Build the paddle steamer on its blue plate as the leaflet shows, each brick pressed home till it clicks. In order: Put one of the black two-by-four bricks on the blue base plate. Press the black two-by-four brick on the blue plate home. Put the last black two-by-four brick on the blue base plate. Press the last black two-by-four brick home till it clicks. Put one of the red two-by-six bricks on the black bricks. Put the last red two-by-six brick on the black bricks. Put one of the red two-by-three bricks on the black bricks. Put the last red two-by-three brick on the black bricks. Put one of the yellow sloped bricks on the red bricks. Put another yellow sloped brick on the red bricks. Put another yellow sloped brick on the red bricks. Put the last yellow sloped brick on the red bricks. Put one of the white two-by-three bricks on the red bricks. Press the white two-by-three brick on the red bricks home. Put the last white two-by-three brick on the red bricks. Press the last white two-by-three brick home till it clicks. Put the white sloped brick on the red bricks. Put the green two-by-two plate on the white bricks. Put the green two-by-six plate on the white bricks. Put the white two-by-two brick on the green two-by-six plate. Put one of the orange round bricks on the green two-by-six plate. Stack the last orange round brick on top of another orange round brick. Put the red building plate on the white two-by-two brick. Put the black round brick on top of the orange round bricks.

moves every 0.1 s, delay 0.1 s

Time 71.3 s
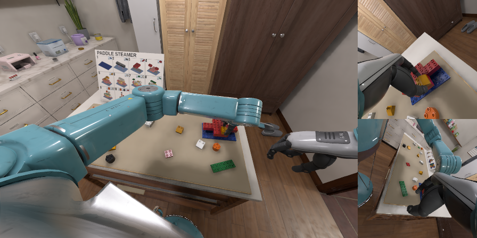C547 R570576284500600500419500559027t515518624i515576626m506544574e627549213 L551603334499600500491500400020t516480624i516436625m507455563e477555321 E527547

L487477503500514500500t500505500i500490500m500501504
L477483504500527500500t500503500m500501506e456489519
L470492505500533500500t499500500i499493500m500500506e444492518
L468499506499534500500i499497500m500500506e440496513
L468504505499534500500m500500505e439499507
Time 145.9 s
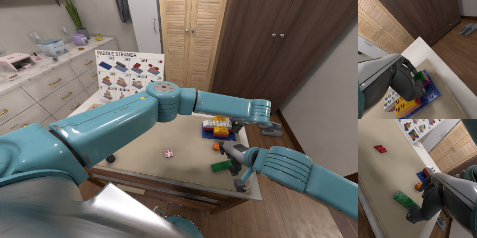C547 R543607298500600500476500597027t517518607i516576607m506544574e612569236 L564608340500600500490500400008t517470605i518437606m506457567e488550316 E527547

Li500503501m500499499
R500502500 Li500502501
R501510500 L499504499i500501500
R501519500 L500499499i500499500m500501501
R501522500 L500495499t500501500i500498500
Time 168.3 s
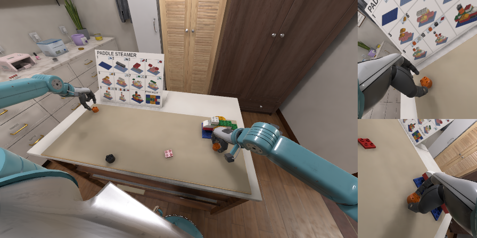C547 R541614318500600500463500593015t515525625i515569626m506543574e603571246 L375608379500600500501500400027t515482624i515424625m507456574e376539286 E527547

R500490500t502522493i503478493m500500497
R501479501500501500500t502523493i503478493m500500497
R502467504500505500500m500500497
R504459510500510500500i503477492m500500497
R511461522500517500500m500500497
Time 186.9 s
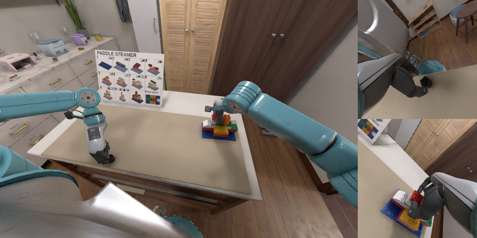C547 R540596343497600501510500600016t517525607i518567608m506545563e589557265 L428608304500600500467500594027t515482624i515424625m506457574e375538283 E527547

R500506500
R500504500
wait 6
R500501500t500504498i500495498
R500500500t501500500i500499500
Rt500499500i500501500
R500499500t499498500i500502500
R500495500500500498500t499497500i500502500
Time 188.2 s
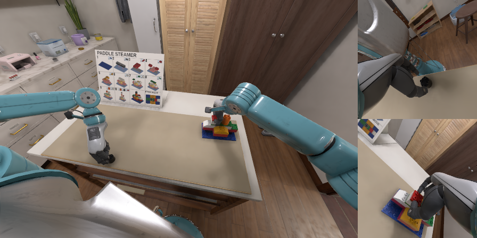C547 R540597343497600500509500600017t518524607i518568608m506545563e589558264 L428608304500600500467500594027t515482624i515424625m506457574e375538283 E527547

R499491500500501497500t500502499i500498499m500499511
R500494500500501497500t500507498i500494498m500499509
R502499500t501510497i501492497m500500504
R503502500t501503500i500498501m500500503
Rt500500501m500500503
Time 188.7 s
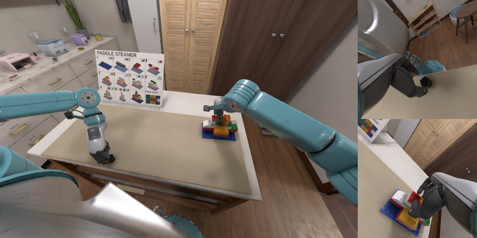C547 R541595343500600500510500599008t517530605i518563606m506544571e589556265 L428608304500600500467500594027t515482624i515424625m506457574e375538283 E527547

R500501500t500496501i500500501
R500502500t500501499i501496498m500500499
R500506499499500500500t500505498i501493497m500500497
R501508499m500500497
R500510499t500504499i500495499m500500497e501501499
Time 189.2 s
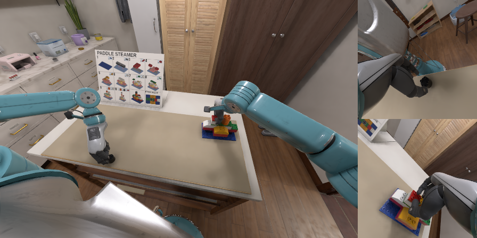C547 R541596343500600500510500599008t517530605i518562606m506543572e589557265 L428608304500600500467500594027t515482624i515424625m506457574e375538283 E527547

R501512499499500500500t500502500i500496500m500500497
R501511499t501501500m500500497 L500500501
Rt501500500i500497500m500500497
Rt500499500i500498500m500501498
Ri500498501m500501500
Rt500499501i500499501m500500502
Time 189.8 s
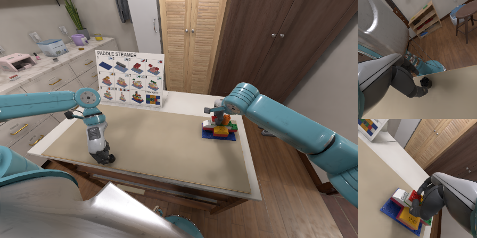C547 R541597343500600501510499599009t517530605i518562606m506544567e589556265 L428608304500600500467500594027t515482624i515424625m506457574e375538283 E527547

Rt500500501i500498501
Rt500501501
Ri500497501m500500499
R501509499t500501500i500498500 L500502501
R500505500t500500499i500499500 L500509501
R500500500t500499500i500500499m500500501 L500515501t500497500i500502500
R500496500t500498500i500501500 L501515501t500495500i500505500
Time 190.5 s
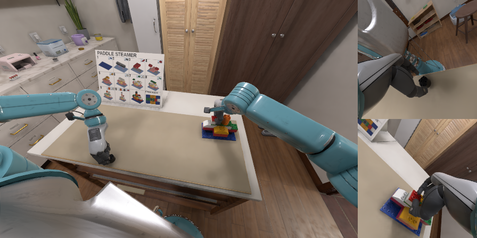C547 R541597342500600500510500599008t517530605i518562606m506544567e589556265 L428611304500600500467500594027t515482624i515424625m506457574e375538284 E527547

R500491500t500497500i500502500 L500511500
R502485496t500497500i500503500 L500506500t500496500i500504500
R505483489t500496501i499505501m500500503 L500502500t500496500i500504500
R513487475i499505501m500500504 Lt500496500i500504500
R519492461i499504501m500500504 Lt500496500i500504500
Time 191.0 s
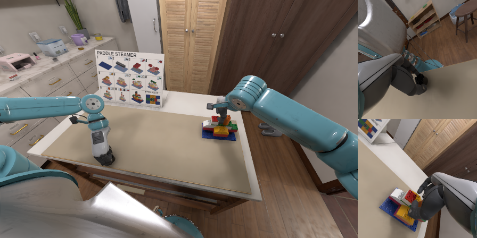C547 R542590339500600500510500599015t517525606i518567606m506544570e591554264 L428614304500600500467500594018t515476624i515430625m506457574e376538285 E527547

R524497452m500500503 Lt500501500i500501500
R525501450e537503465 L501498500t501493498i501508498m500500499
R524504451e534502463 L503490501t501484496i502516496m500500497
R522506454e529503463 L508480502500498500500t502478493i503521493
R517510465e521505469 L523476507500493500500t502479494m500500497
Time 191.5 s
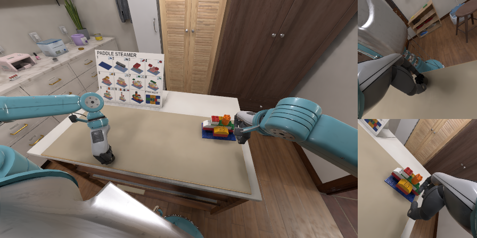C547 R556590312500600500510500599018t517524606i517570607m506544574e612556244 L430610304500600500466500594014t515474624i515433625m506457572e376538285 E527547

R511512479 L539477511500489500500t502478494m500500497
R505509491 L550481515500487500500i503520494m500500497
R501504497500500500500 L555485517500485500500m500500497
L556488517500485500500
L556489516500485499500i503521493m500500497e527496535
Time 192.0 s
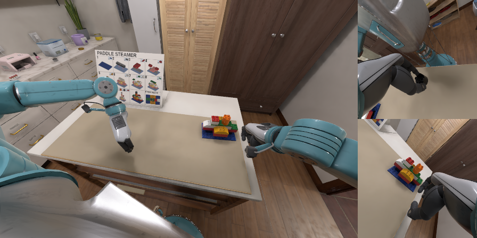C547 R559594306500600500510500599018t517524606i517570607m506544574e615558239 L455600312499600500444499583014t515473624i516432625m506457567e385538301 E527547

L557489516500485499500
L557489517500485499500t502480494m500500497
L557489517500485499500
L557489517500485499500
L557489517501485499500m500499499e540491525
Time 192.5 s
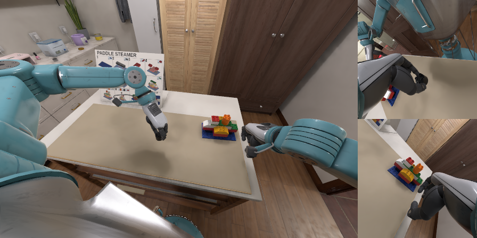C547 R559593306500600500510500599018t517524606i517570607m506544574e615558239 L483594320499600499426500567014t515473624i516432625m506457564e399536315 E527547

L557489518501485499500e541489522
L557489518501485499500e542491519
L557490517500485499500e542493516
L557490517500485499500e545490513
L557489517501485499500
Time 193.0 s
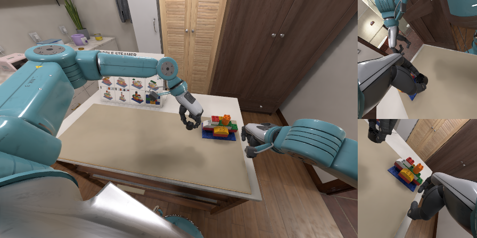C547 R559594306500600500510500599018t517524606i517570607m506544574e615558239 L513588329499600499410500544014t515473624i516432625m506456563e422531327 E527547

L556489517501485500500
L556490518501485500500
L555491518501485499500
L552494516501486499500e546492496
L539501512501490499500
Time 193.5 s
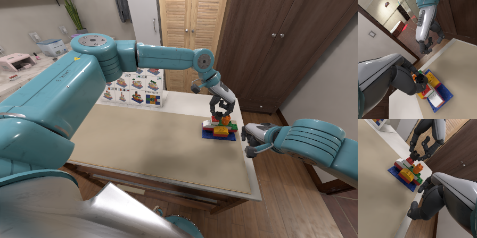C547 R559594306500600500510500599018t517524606i517570607m506544574e615558239 L546583339500600499401500516014t515473624i516432625m506456563e454526329 E527547

L525506509502494499500
L511506506501497500500
hold
hold
L500501500501500499500
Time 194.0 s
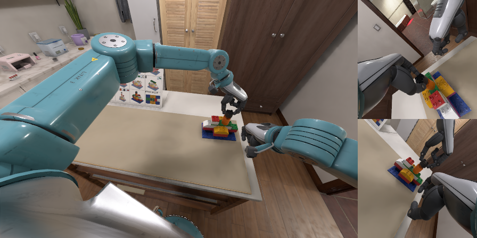C547 R559593306500600500510500599018t517524606i517570607m506544574e615558239 L553584341500600499401500510014t515473624i516432625m506456563e460527328 E527547

hold
hold
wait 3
L499501501500499500500
L499502501501499500500
L499502501501499500500
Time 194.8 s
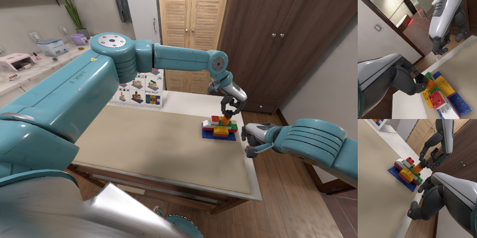C547 R559593306500600500510500599018t517524606i517570607m506544574e615558239 L552585341500600501400500510014t515473624i516432625m506456563e460527328 E527547

L499503501
L500504500
L500505500
L500507500
L499509500500500501500
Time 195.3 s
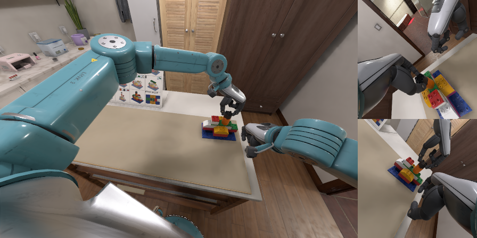C547 R559593306500600500510500599018t517524606i517570607m506544574e615558239 L552586341501600501400501509014t515473624i516433625m506456563e460528329 E527547

L498511500
L498513500
hold
hold
L498510500
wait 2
L499505500t502489497i501511497
L500501500t500501500i500501500
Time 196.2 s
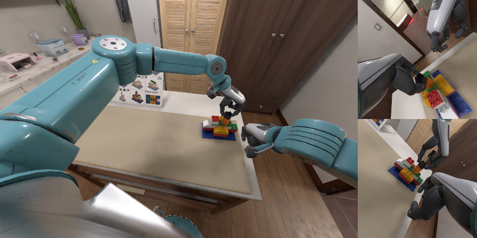C547 R559594306500600500510500599018t517524606i517570607m506544574e615558239 L552587342501600501400501509014t515473624i516433625m506456563e460528329 E527547

L500501500i500499500
L500499500t500501500i500499500
L499489500t500501500i500498500
L495477502t500502500i500498500
L478471506t500507500i500494500m500501504e479483501
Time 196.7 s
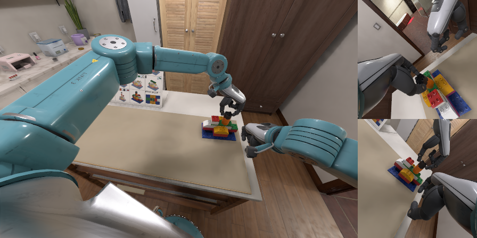C547 R559593306500600500510500599018t517524606i517570607m506544574e615558239 L552585341500600501400500509018t515475624i515430625m506456563e460527329 E527547

R500500500 L461472510t500504500i500497500m500500506e464483502
L448481513t500505500i500497500m500500506e451490501
L442492515m500500506e448500500
L440499515m500500505e448505497
L444503514i500499500e453506494
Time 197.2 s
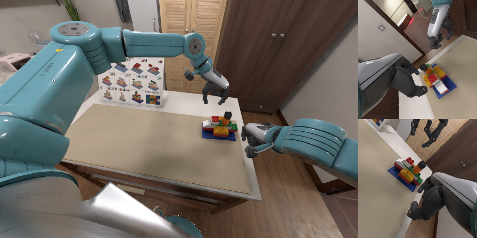C547 R559594306500600500510500599018t517524606i517570607m506544574e615558239 L528574348500600501400500509026t515482624i515425625m506456571e434522328 E527547

L458507510500501501500m500500502
L473511506
L488508503
L496503501
hold
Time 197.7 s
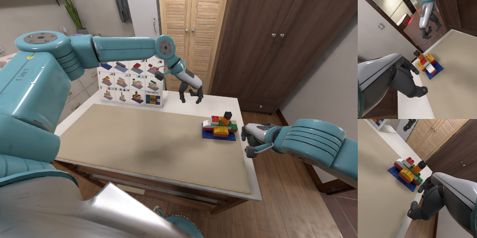C547 R559594306500600500510500599018t517524606i517570607m506544574e615558239 L511578351500600501400499510027t515482624i515424625m506456574e423525326 E527547

hold
hold
hold
hold
hold
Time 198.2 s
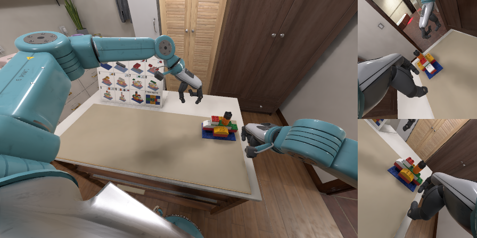C547 R559594306500600500510500599018t517524606i517570607m506544574e615558239 L511578351499600501400499510027t515482624i515424625m506456574e423525326 E527547

hold
hold
hold
hold
hold
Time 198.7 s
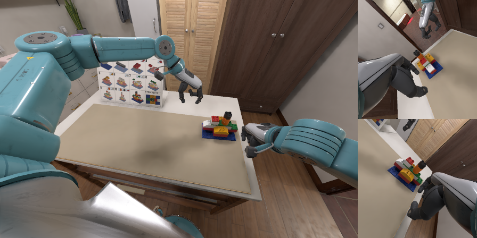C547 R559594306500600500510500599018t517524606i517570607m506544574e615558239 L511578351499600501400499510027t515482624i515424625m506456574e423525326 E527547

done
